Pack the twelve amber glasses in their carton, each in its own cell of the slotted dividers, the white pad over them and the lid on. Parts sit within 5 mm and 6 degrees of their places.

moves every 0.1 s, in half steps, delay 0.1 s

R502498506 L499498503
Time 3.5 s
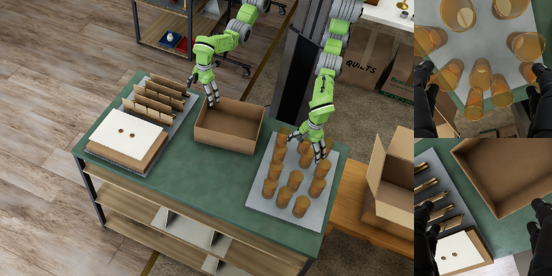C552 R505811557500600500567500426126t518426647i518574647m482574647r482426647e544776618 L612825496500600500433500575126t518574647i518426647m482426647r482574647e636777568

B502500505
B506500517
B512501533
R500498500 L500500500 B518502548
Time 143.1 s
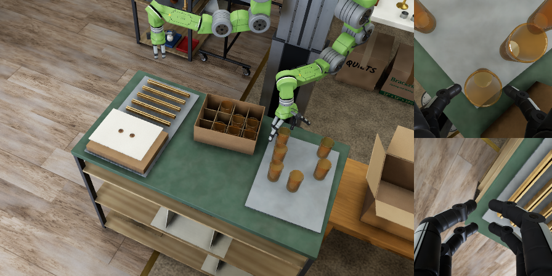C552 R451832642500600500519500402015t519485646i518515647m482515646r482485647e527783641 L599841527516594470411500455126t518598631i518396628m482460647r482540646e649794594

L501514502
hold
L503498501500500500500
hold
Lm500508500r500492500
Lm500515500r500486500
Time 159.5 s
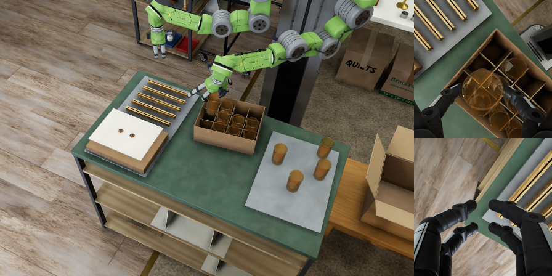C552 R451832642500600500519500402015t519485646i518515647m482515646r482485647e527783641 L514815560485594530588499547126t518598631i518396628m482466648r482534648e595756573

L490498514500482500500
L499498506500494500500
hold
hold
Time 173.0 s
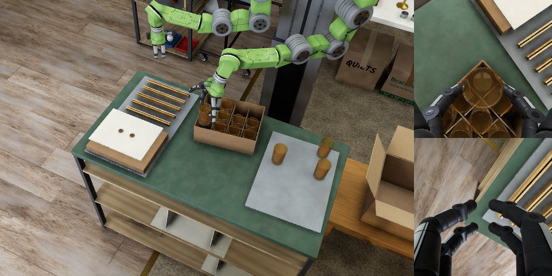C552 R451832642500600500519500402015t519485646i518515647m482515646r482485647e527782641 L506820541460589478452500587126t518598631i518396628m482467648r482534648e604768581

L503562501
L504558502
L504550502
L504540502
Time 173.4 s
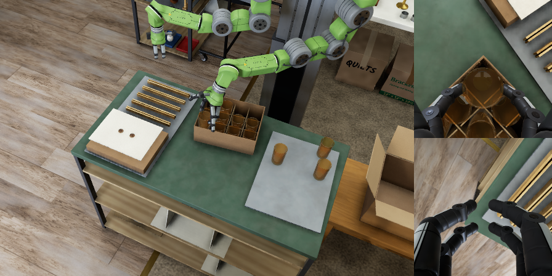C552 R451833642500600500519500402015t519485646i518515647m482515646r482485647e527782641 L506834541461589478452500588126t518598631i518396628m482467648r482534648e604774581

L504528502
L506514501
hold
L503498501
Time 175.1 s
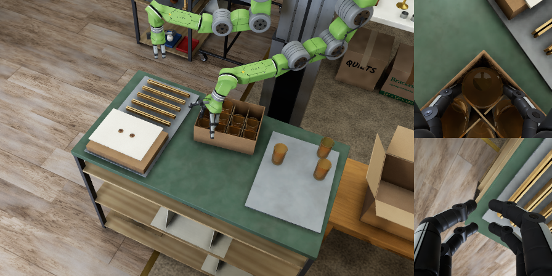C552 R451832642500600500519500402015t519485646i518515647m482515646r482485647e527782641 L506843541460589478452500588126t518598631i518396628m482463648r482536648e603777580

Lr500506500
Lm500492500r500506500
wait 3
L503482501
L506460501
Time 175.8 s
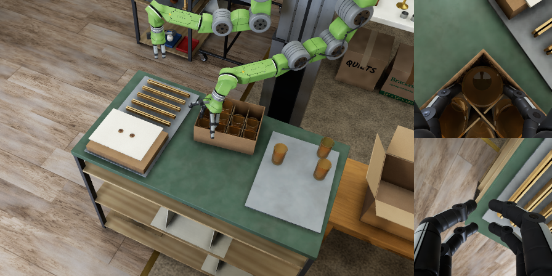C552 R451832642500600500519500402015t519485646i518515647m482515646r482485647e527782641 L506843541460589478452500587126t518598631i518396628m482460648r482537648e603777580

L511438498500502500500m500506500r500497500
L523426492500504500500m500511500r500494500
L553444479501508497500m500508499r500496499
L583470466501512497500m500502499r500499499
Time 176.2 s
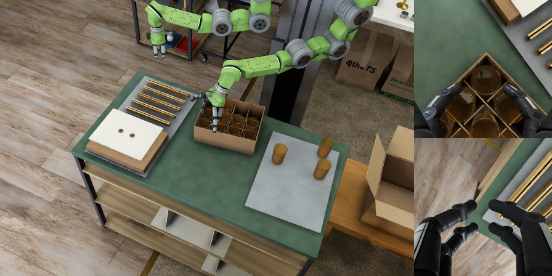C552 R451833642500600500519500402015t519485646i518515647m482515646r482485647e527782641 L512829539460589480454500589126t518598631i518396628m482466648r482536648e609774581

L597486459502512496500m500497499r500502499
L602490458502512496500r500502499e562516495
L602492458501512497500e561516498
L600494459502512496500e557510498
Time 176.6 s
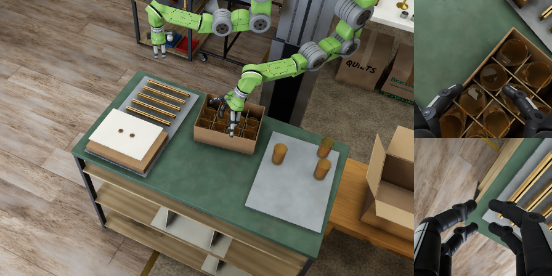C552 R451832642500600500519500402015t519485646i518515647m482515646r482485647e527782641 L533827530459590484463500593126t518598631i518396628m482463647r482537647e624777580

L599494460501512494500e549506498
Re500498500 L600496459501514494500e545518499
L602498458502514496500e542516498
Re500496500 L602500458501512497500e539512498
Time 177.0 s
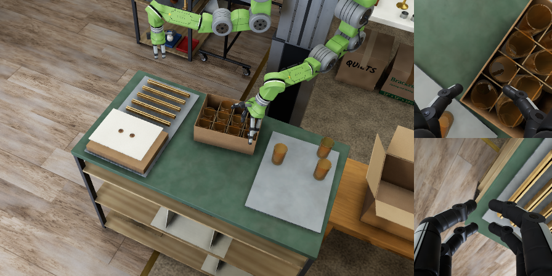C552 R451833642500600500519500402015t519485646i518515647m482515646r482485647e527781641 L554826521460591489472500596126t518598631i518396628m482463647r482538647e635780580

L602500458499512496500
L602504458501512494500
L600504459502512496500
L600506459501512497500
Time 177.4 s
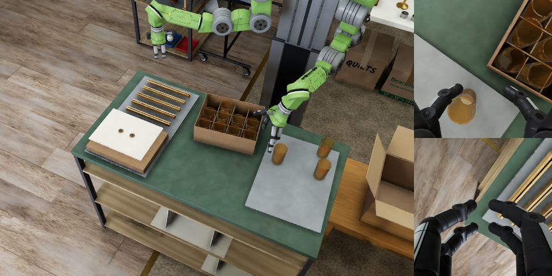C552 R451832642500600500519500402015t519485646i518515647m482515646r482485647e527781641 L576827512461592493481500598126t518598631i518396628m482463647r482538647e642781580

L600508459499512496500
L599508458499512496500
L600510459499512496500
L599512460501512497500
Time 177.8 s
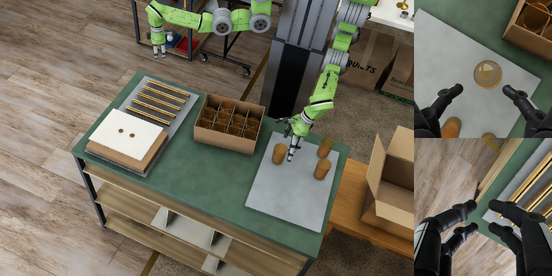C552 R451832642500600500519500402015t519485646i518515647m482515646r482485647e527781641 L595828504462592496489500599126t518598631i518396628m482463647r482538647e646781578

L597512461501512497500
L597512459499512496500
L597512459499512496500
L594512461499512496500
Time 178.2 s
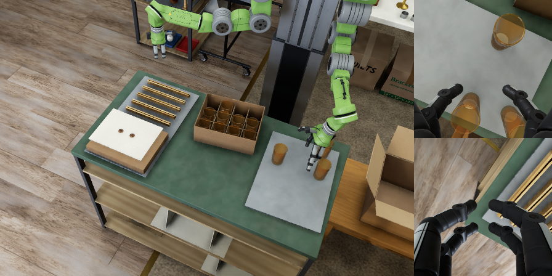C552 R451832642500600500519500402015t519485646i518515647m482515646r482485647e527781641 L616831495464593500499500600126t518598631i518396628m482463647r482538647e650780572

L578510469499510496500
L558508478499506496500
L531502489
L511500498
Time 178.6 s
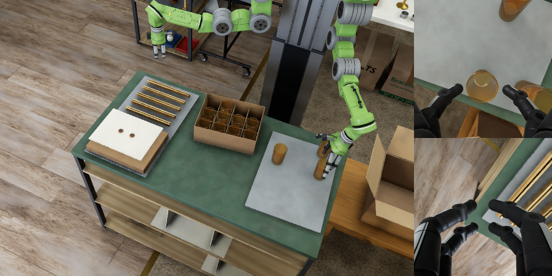C552 R451832642500600500519500402015t519485646i518515647m482515646r482485647e527781641 L631834488466594502506500600126t518598631i518396628m482463647r482538647e655779564

hold
L501498502
hold
hold
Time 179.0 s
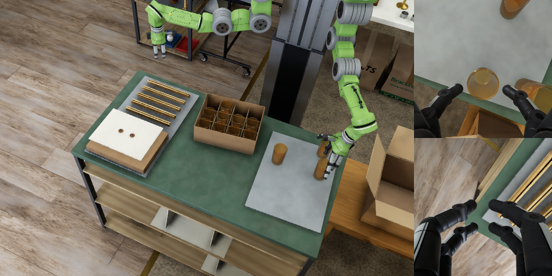C552 R451832642500600500519500402015t519485646i518515647m482515646r482485647e527781641 L631833488466594502506500600126t518598631i518396628m482463647r482538647e655779564

L502512503
L502524503
L502530503501502502500
L501530502
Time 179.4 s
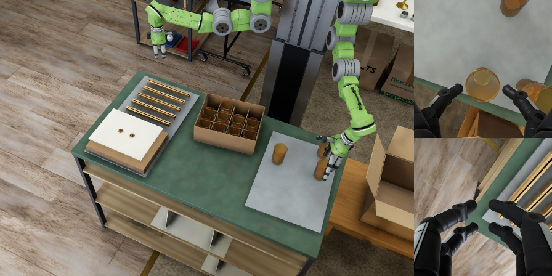C552 R451832642500600500519500402015t519485646i518515647m482515646r482485647e527781641 L631837489466594502506500600126t518598631i518396628m482463647r482538647e655780564

L501528502
L503524501
L503514501
Re499508498 Le499516503
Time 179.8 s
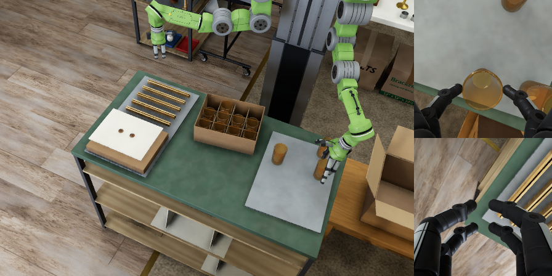C552 R451832642500600500519500402015t519485646i518515647m482515646r482485647e527781641 L631843488466594503506499600126t518598631i518396628m482463647r482538647e655783564

L502500503
hold
Lm500510500r500492500
Lm500514500r500486500
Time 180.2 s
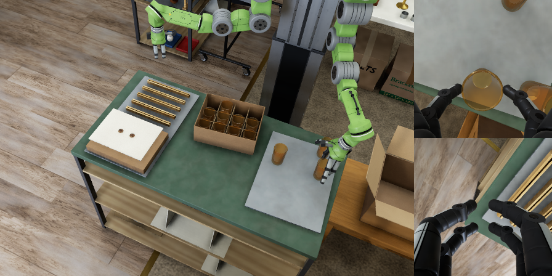C552 R451832642500600500519500402015t519485646i518515647m482515646r482485647e527782641 L631843489466594503506500600126t518598631i518396628m482464647r482537647e655784564

Lm500514499r500486500
Lm500516498r500485499
L501500502m500517497r500485498
hold
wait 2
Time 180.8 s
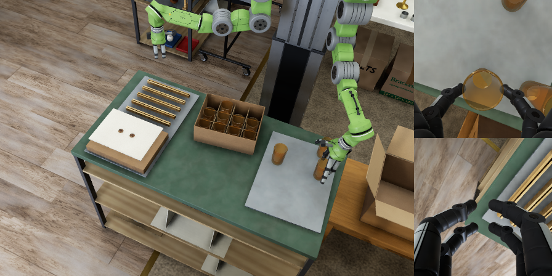C552 R451832642500600500519500402015t519485646i518515647m482515646r482485647e527782641 L631843489466594503506499600126t518598631i518396628m482467648r482534648e655784564

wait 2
L501480502
L501456502
L503426501498502501500e499474496
L501406502500506500500e499466491
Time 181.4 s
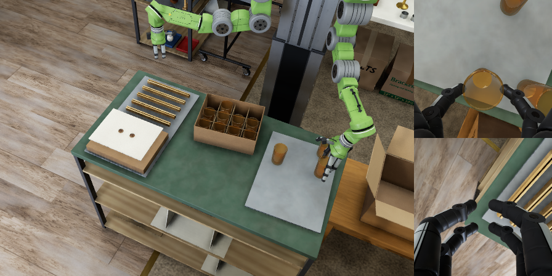C552 R451832642500600500519500402015t519485646i518515647m482515646r482485647e527781641 L631834489465594503507500600126t518598631i518396628m482467648r482534648e655781564

L496394508500510500500
L487396516500512500500
L462424537502514499500e488474511
Re499502498 L438452558502516499500e481506525
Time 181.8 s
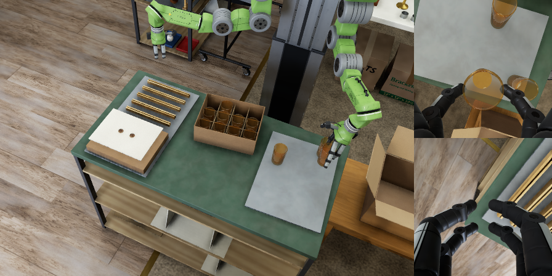C552 R451832642500600500519500402015t519485646i518515647m482515646r482485647e527781641 L627814493466594505515500599126t518598631i518396628m482467648r482534648e653773565

L425476572501518502500
L421490577501520502500
L421496580503522501500
L421498580503522501500
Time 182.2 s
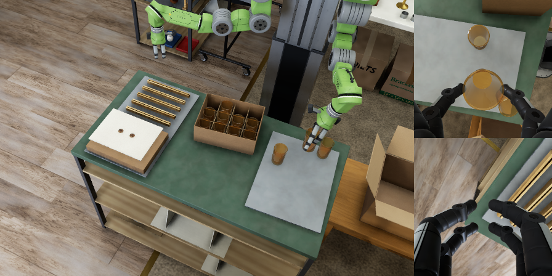C552 R451832642500600500519500402015t519485646i518515647m482515646r482485647e527781641 L610811509468594509529500596126t518598631i518396628m482467648r482534648e649775575

L421500577501524502500
L421500577501526502500
L423502578501526502500
L423502578501528502500
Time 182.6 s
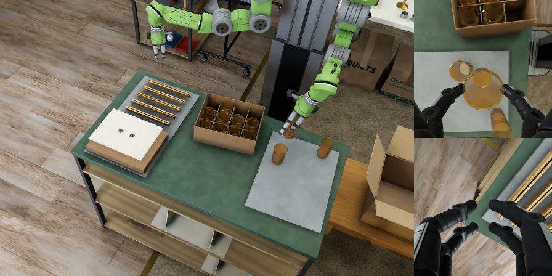C552 R451832642500600500519500402015t519485646i518515647m482515646r482485647e527781641 L592812526470594515546501589126t518598631i518396628m482467648r482534648e646777581

L423502578503532501500
L421502580501532502500
L421504580501534502500
L423506578501536502500
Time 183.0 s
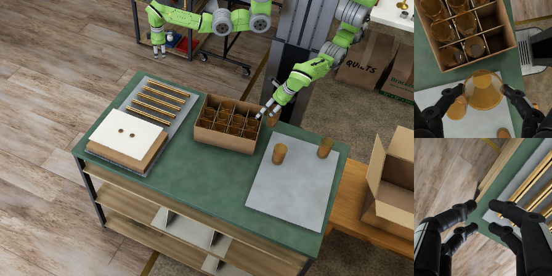C552 R451832642500600500519500402015t519485646i518515647m482515646r482485647e527781641 L575813543475594522566500575126t518598631i518396628m482467648r482534648e641777583

L424506577501536502500
L424506577501538502500
L426506573501538502500
L433504569501536502500
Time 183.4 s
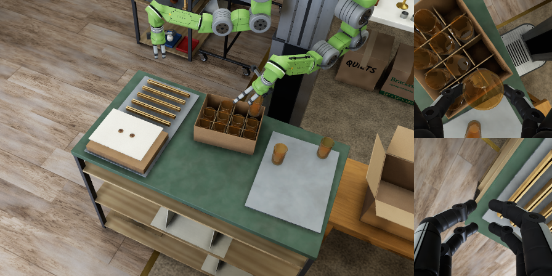C552 R451832642500600500519500402015t519485646i518515647m482515646r482485647e527781641 L560814558481594528582499557126t518598631i518396628m482467648r482534648e634777583

L447504555499530503500
L462502540499522503500
L482500524
L498498508501502502500
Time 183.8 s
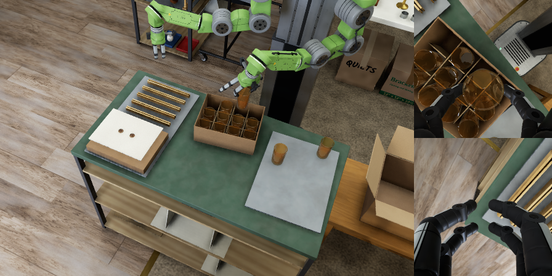C552 R451833642500600500519500402015t519485646i518515647m482515646r482485647e527781641 L549815569487594531592500539126t518598631i518396628m482467648r482534648e625776583

hold
hold
L502508499
L501520497498502501500
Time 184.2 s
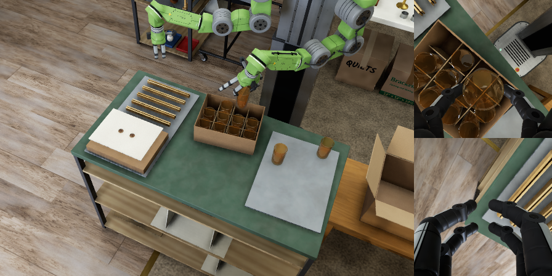C552 R451832642500600500519500402015t519485646i518515647m482515646r482485647e527781641 L549816569487594532592500539126t518598631i518396628m482467648r482534648e624776583

L502534499
L503546501
L504556502
L504560502501500502500
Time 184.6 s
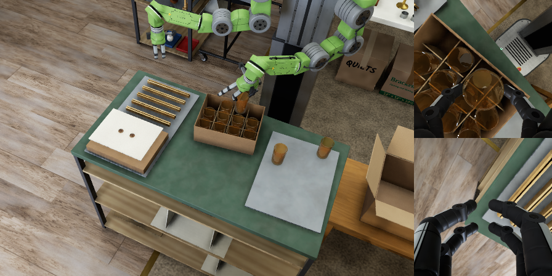C552 R451833642500600500519500402015t519485646i518515647m482515646r482485647e527781641 L549825568487594531592500538126t518598631i518396628m482467648r482534648e625780583

L504558502
L504552499
L504542499
L503534501
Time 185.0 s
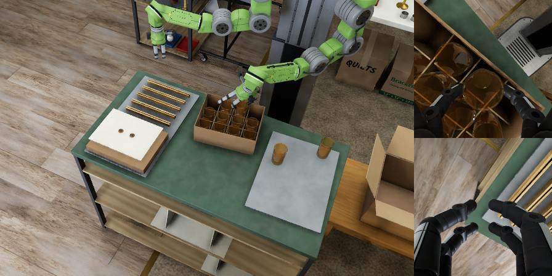C552 R451832642500600500519500402015t519485646i518515647m482515646r482485647e527781641 L549838568487594532592500538126t518598631i518396628m482467648r482534648e626787584

L504524502
L504518502
L503512501
L503510501
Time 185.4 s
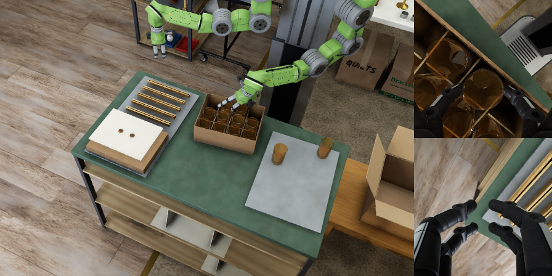C552 R451832642500600500519500402015t519485646i518515647m482515646r482485647e527781641 L550843569486594532592500538126t518598631i518396628m482467648r482534648e627789584

hold
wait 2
Lm500494500r500503500
Lm500491500r500505500
Lm500489500r500506500
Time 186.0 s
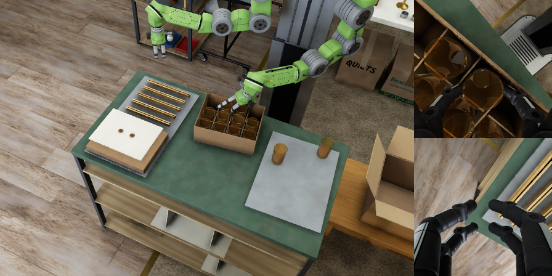C552 R451832642500600500519500402015t519485646i518515647m482515646r482485647e527781641 L550844568486594532592500538126t518598631i518396628m482466648r482535648e627790584

Lm500494500r500503500
Lm500501499r500500499
Lm500504499
Lm500504499r500499499
hold
Lr500500499
hold
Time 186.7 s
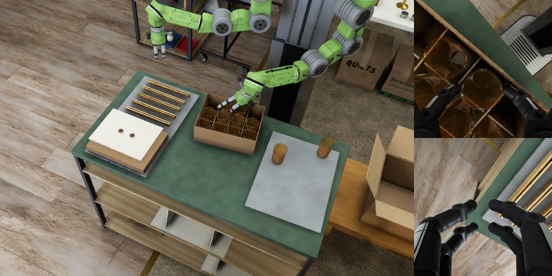C552 R451832642500600500519500402015t519485646i518515647m482515646r482485647e527781641 L550844568486594532592500538126t518598631i518396628m482462647r482537647e627790584

hold
L501474502
L504448499
L513432487500498500500
L525430469502494499500
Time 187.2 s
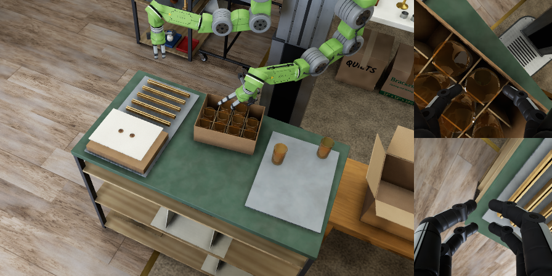C552 R451833642500600500519500402015t519485646i518515647m482515646r482485647e527781641 L550837568486594532592501539126t518598631i518396628m482462647r482538647e627787584

L542448441503490501500
L556474419503486501500
L564486409504486499500
L566492408504486499500
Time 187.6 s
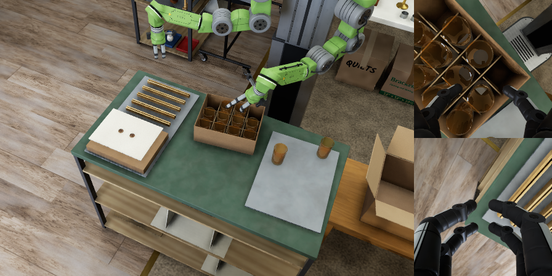C552 R451832642500600500519500402015t519485646i518515647m482515646r482485647e527781641 L561827551482593532588500547126t518598631i518396628m482462647r482538647e631781579

L564498409503486501500
L564502409503486501500e514500464
Re497500499 L564508409503486501500e512506461
L564516409501486502500
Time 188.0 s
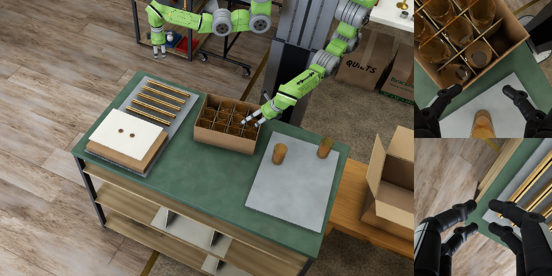C552 R451832642500600500519500402015t519485646i518515647m482515646r482485647e527781641 L574827531478592533582500557126t518598631i518396628m482462647r482538647e634781571

L562520410501484502500
L563522414500484500500
L551518429500488500500
L538514448500492500500
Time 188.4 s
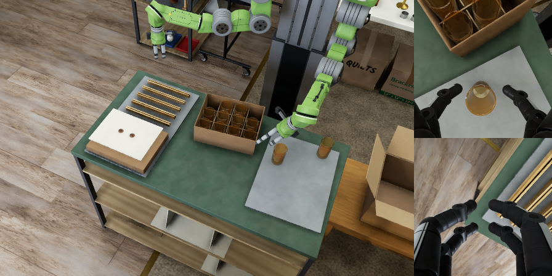C552 R451832642500600500519500402015t519485646i518515647m482515646r482485647e527781641 L586831514473591532576499564126t518598631i518396628m482462647r482538647e637781564

L521508474
L508502494498498501500
hold
L501498502
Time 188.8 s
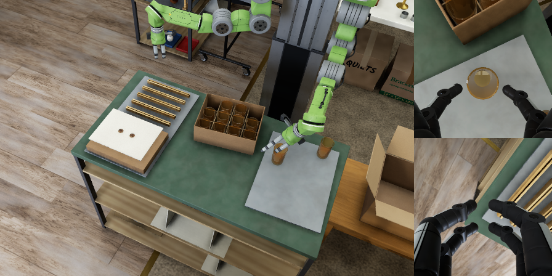C552 R451832642500600500519500402015t519485646i518515647m482515646r482485647e527781641 L589833509472591532575500567126t518598631i518396628m482462647r482538647e638781560

L501500502
L501510502
L501522504
L501528504
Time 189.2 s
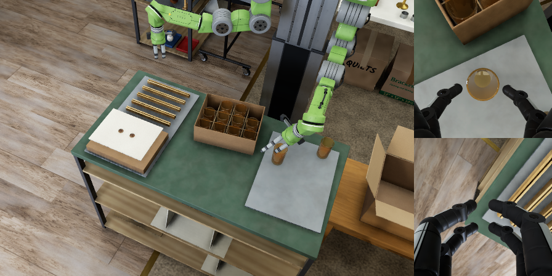C552 R451832642500600500519500402015t519485646i518515647m482515646r482485647e527781641 L589835509472591532575500567126t518598631i518396628m482462647r482538647e638782560

L502532503
L503528501
L503524501
L503514501
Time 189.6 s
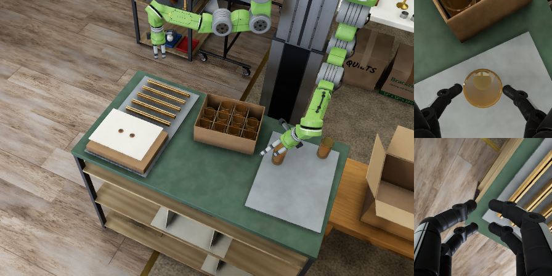C552 R451832642500600500519500402015t519485646i518515647m482515646r482485647e527781641 L589841510472591532575500567126t518598631i518396628m482462647r482538647e638785560

L504504502
hold
hold
Lm500509500r500490500
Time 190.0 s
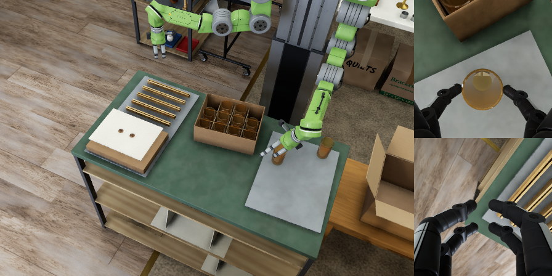C552 R451832642500600500519500402015t519485646i518515647m482515646r482485647e527781641 L589843510472591532575500567126t518598631i518396628m482462647r482538647e638786560

Lm500515500r500486500
Lr500487500
Lm500516498r500485499
Lm500517497
hold
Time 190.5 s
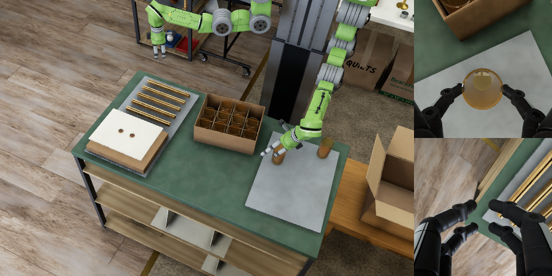C552 R451832642500600500519500402015t519485646i518515647m482515646r482485647e527781641 L589842510472591532575500567126t518598631i518396628m482466648r482534648e638786560

hold
hold
Lm500516497
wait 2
L503480501
L503458501
L502430499498502501500
L501410502500504500500
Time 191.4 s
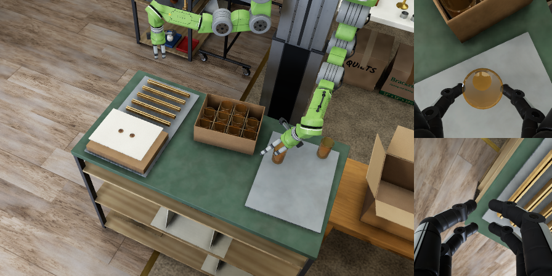C552 R451832642500600500519500402015t519485646i518515647m482515646r482485647e527781641 L589837510472591532575500567126t518598631i518396628m482466648r482535648e638782560

L497396507501506502500
L490396514501506502500
L467420534503506501500
L443448555503506501500
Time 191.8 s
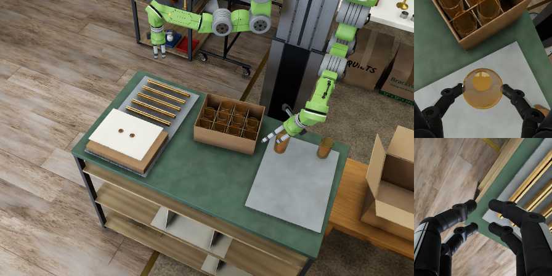C552 R451832642500600500519500402015t519485646i518515647m482515646r482485647e527781641 L587815512472591532577501564126t518598631i518396628m482466648r482535648e636769561

L429474570502506499500
L425488575503508501500
L423496576501508502500
L424496573501506502500
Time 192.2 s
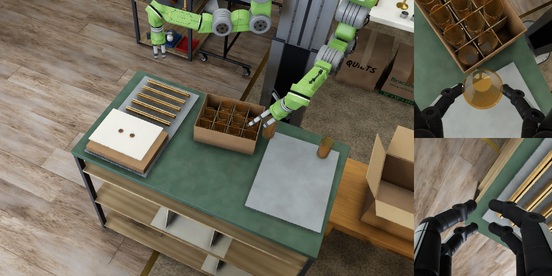C552 R451832642500600500519500402015t519485646i518515647m482515646r482485647e527781641 L573811525475590534580499560126t518598631i518396628m482466648r482535648e632767566

L426498573501504502500
L425500575502506503500
L425502575502506503500
L424502573501506502500
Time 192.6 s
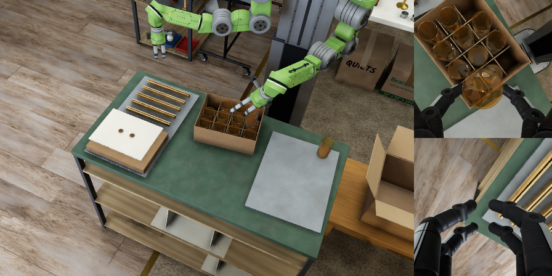C552 R451832642500600500519500402015t519485646i518515647m482515646r482485647e527781641 L555811541476590536582500557126t518598631i518396628m482466648r482535648e626768571

L424504573501506502500
L425504575499506503500
L425506575499504503500
L425506572502504503500
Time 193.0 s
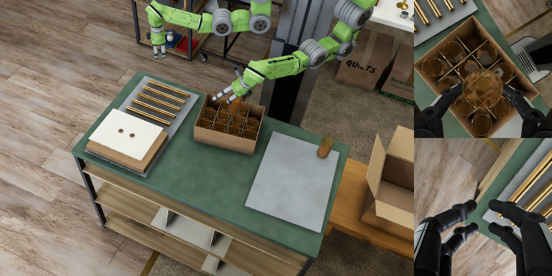C552 R451833642500600500519500402015t519485646i518515647m482515646r482485647e527781641 L538812557478590538585499552126t518598631i518396628m482466648r482535648e617768575

L429506570502506503500
L434504563
L450504551499502503500
L466502535499502503500
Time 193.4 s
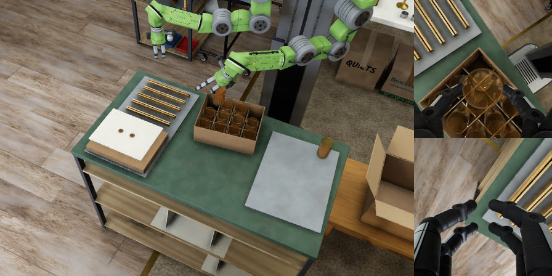C552 R451833642500600500519500402015t519485646i518515647m482515646r482485647e527781641 L520814574479589540587499549126t518598631i518396628m482466648r482535648e604767579

L483498518
hold
hold
hold
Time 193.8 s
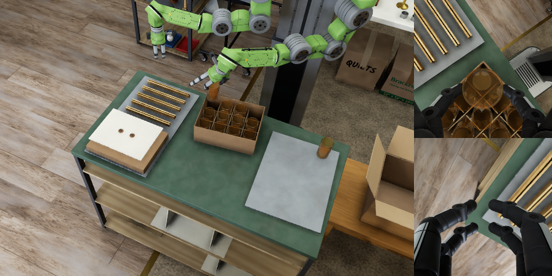C552 R451833642500600500519500402015t519485646i518515647m482515646r482485647e528781641 L516815578479589540588500548126t518598631i518396628m482466648r482535648e603766579

L503498501
hold
L503504501
L504514499500502500500
